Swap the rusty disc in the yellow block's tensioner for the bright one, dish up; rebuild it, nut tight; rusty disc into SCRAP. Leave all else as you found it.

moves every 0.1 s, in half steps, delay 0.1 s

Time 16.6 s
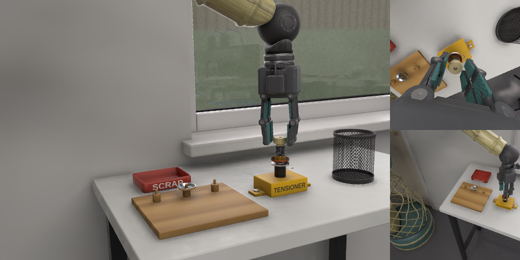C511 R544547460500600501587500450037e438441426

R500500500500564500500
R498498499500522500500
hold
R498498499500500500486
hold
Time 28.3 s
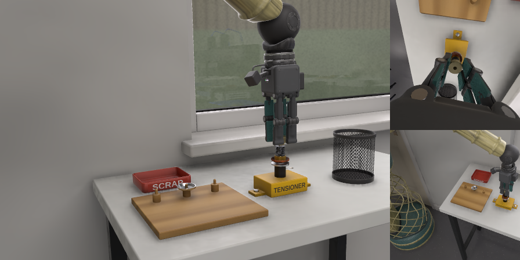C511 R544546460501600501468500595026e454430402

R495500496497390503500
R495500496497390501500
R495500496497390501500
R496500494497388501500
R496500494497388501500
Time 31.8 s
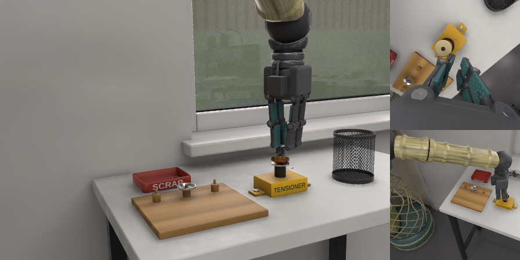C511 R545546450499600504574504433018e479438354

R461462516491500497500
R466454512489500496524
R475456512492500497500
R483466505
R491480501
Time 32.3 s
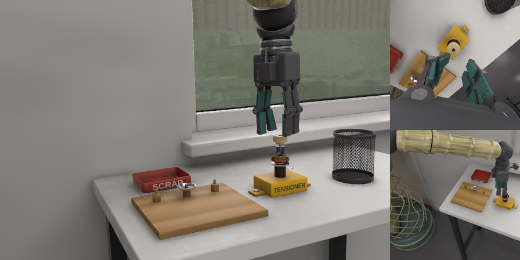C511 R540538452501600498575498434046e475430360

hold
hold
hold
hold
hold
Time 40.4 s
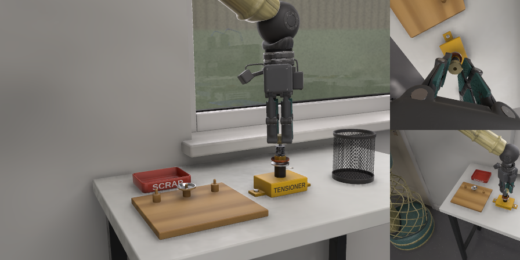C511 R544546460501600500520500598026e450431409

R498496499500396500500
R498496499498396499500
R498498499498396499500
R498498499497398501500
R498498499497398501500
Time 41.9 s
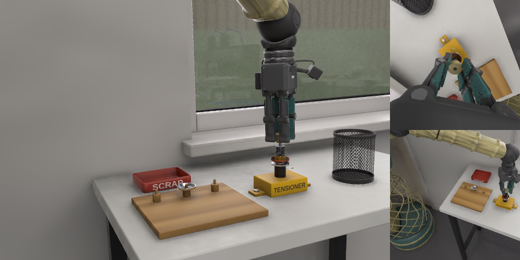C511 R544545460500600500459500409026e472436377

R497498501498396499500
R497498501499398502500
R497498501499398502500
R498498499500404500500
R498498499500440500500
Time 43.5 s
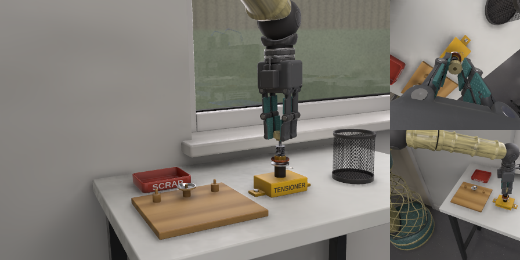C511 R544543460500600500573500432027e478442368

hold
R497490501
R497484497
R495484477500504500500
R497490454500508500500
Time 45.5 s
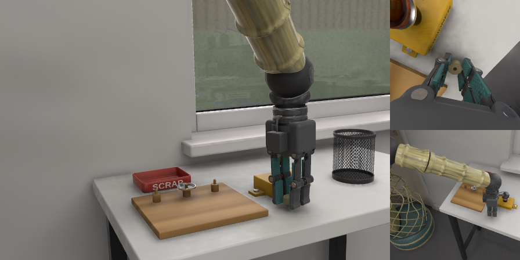C511 R543570434501600500563499422026e484447351

R498502499
R498508499499502502500
R501510498
R501510498
R500500500
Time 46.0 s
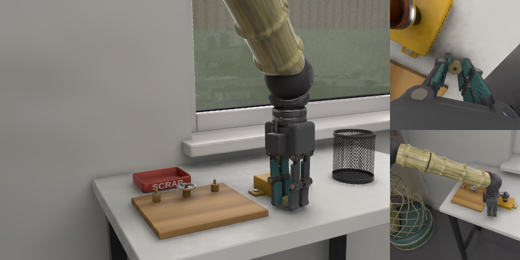C511 R543571434500600499562500422026e484449352

R501500498
hold
hold
R498500499
hold
R498500499500500500510
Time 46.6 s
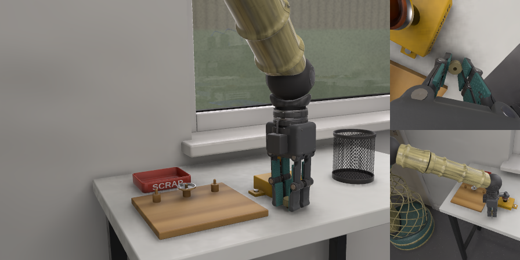C511 R543571434500600500562500422026e484449351

hold
R498500499500500500514
hold
hold
hold
R497478501500500500493
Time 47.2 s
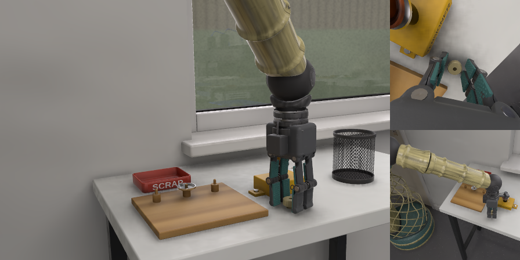C511 R543572434500600500562500422041e484449351

R497456501
R498428499
R497408501
R497394509
R497394520
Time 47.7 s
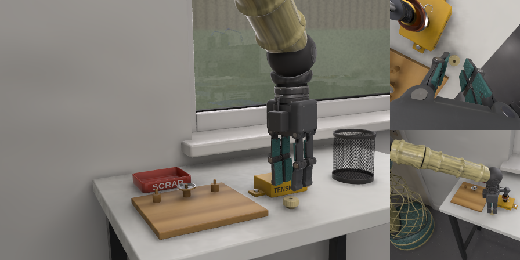C511 R543558434500600500562500422034e483442347

R497408550
R498434580
R501466602
R500496604
R500532574
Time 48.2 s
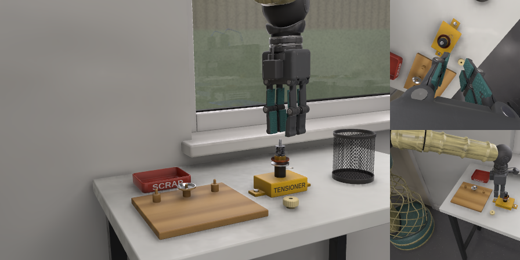C511 R544538449500600500562500422034e478436359

R500556536
R504554508503500499500
R505538498e510522497
R500520500
R496506501
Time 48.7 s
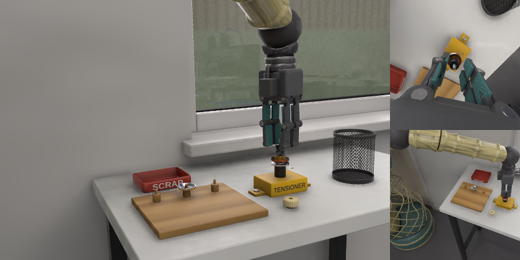C511 R544548460500600500562500422034e478444370

R493498502
hold
hold
hold
hold
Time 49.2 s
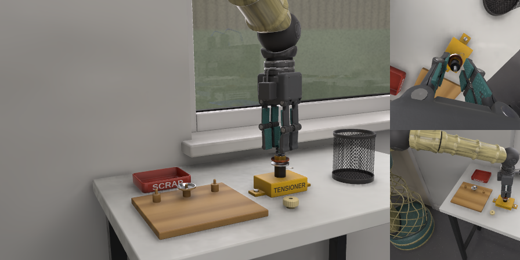C511 R543549460500600500562500422034e478444370

hold
R503504497
R503504497
R501500498
hold
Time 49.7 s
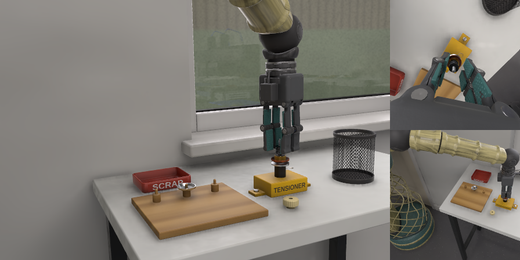C511 R544550460500600500562500422034e479445370

hold
hold
R498508499
R496514499500500500481
R496510501
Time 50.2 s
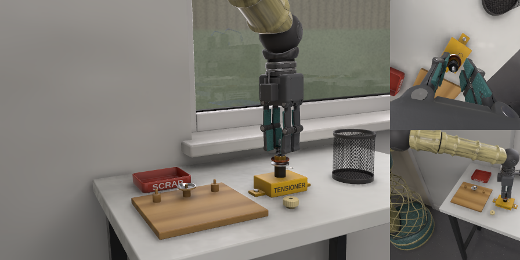C511 R544551460500600500562500422034e479446370

R497502501
hold
hold
R501498498500500500496
hold
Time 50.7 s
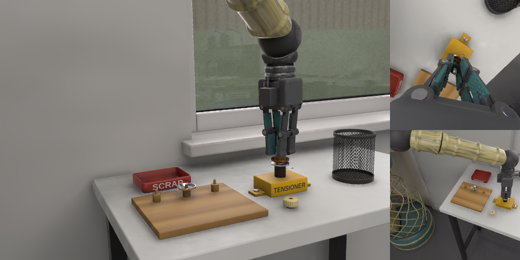C511 R544552460500600500562500422017e479446370

hold
R501490498
R501480498
R501470498
R501464498
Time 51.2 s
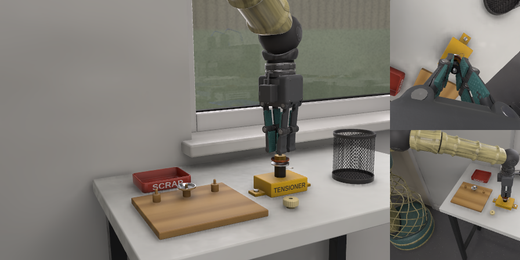C511 R544550460500600500562500422017e479445370

R501460498
R497460501
R490470516
R479484537
R466500560
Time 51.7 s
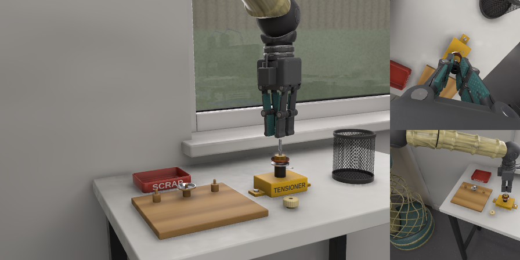C511 R543542462500600500562500422017e477441369

R458516572
R459542568
R469566553
R479586535
R488592521
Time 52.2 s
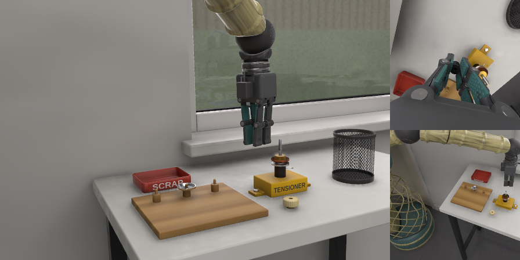C511 R533552478500600499562500422017e473446384

R494580511
R496562505
R496540501
R498522499
R498508499
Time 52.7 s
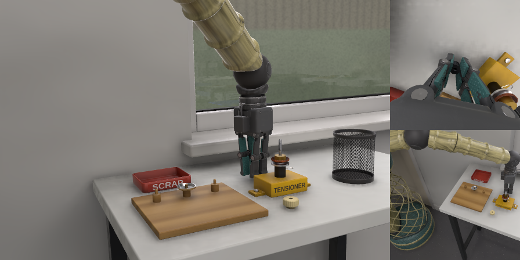C511 R532570480500600500562500422017e474457391

hold
hold
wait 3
R496496501
R495494502
hold
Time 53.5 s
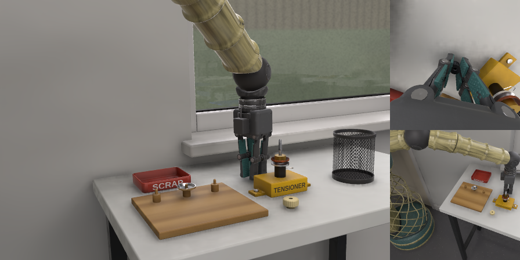C511 R532571480500600500562500422017e474457391

hold
R498500499
hold
R498500499
R498504499
R498506499
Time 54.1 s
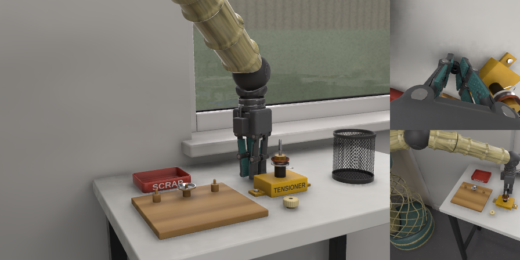C511 R532571480500600500562500422017e474457391

R498508499
R497508501
R497508501501498498500
R498498499500500500500
hold
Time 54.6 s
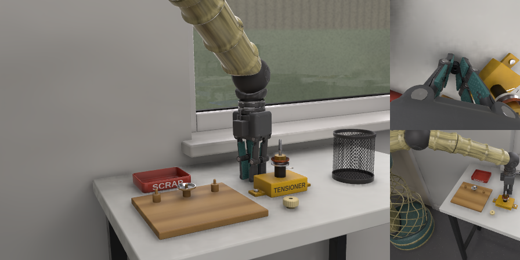C511 R532572480500600500562500422017e474458391

R500498500500500500500
hold
R497498501
hold
R499498502500500500510
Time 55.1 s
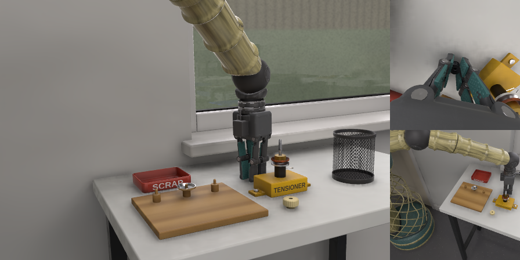C511 R532572480500600500562500422017e474457391

hold
R498498499500500500516
hold
hold
hold
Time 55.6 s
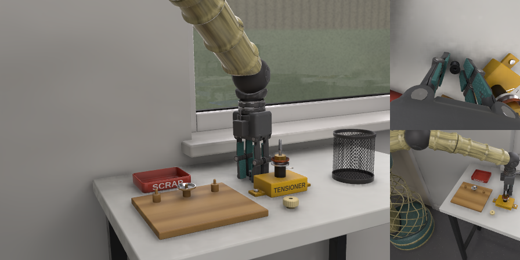C511 R532572480500600500562500422034e474458391

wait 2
R497482501
R497460501
R498432499
R497414497
R499402496
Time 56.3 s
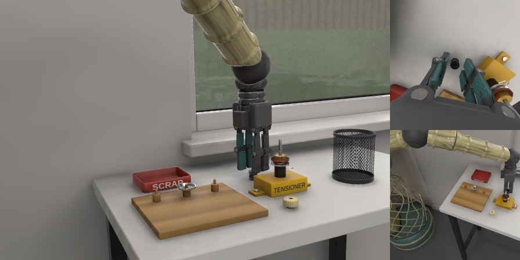C511 R532564480500600500562500422034e473453389

R507402486
R523426457
R539456429
R548482411
R549500415
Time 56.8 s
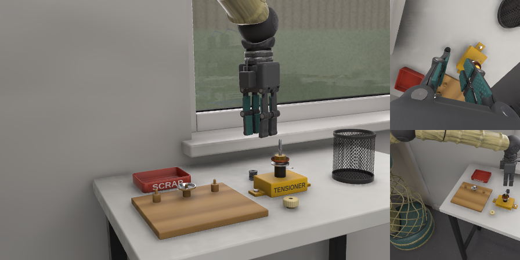C511 R536543472500600500563500422034e474442378

R529530447
R509554480
R498550499
R497530503
R496512501
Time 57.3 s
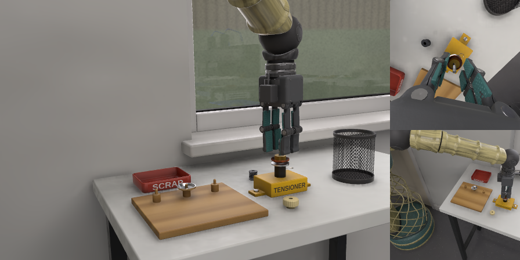C511 R544552460500600500562500422034e478445371

R496504499
R498502499
hold
hold
hold
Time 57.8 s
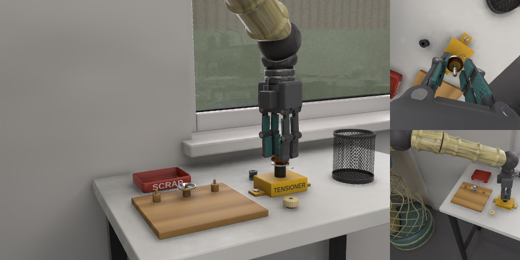C511 R544554460500600500562500422034e478446372

hold
hold
R497498501
R497498501
hold
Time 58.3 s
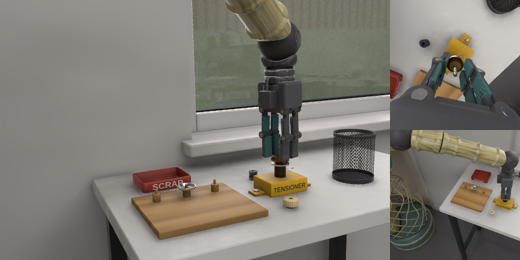C511 R544554460500600500562500422034e478446372

hold
R497500501500500500497
R500504500
R500508500
R498508499
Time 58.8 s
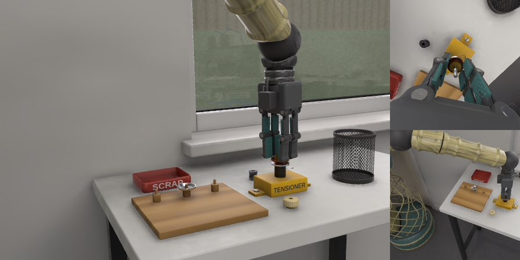C511 R544554460500600500562500422031e478446372

R498498499
hold
hold
hold
hold
hold
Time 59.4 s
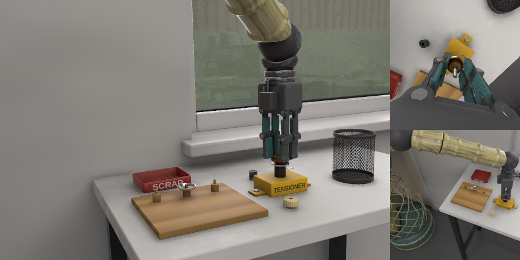C511 R544554460500600500562500422031e478446372

R497498501
R499498504500500500487
hold
hold
hold
hold
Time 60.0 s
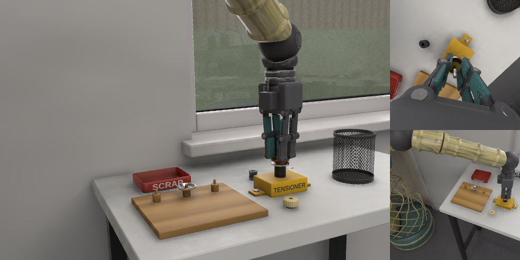C511 R544554460500600500562500422021e478446372

R497498501501500498496
hold
hold
hold
R499490502
R499480502
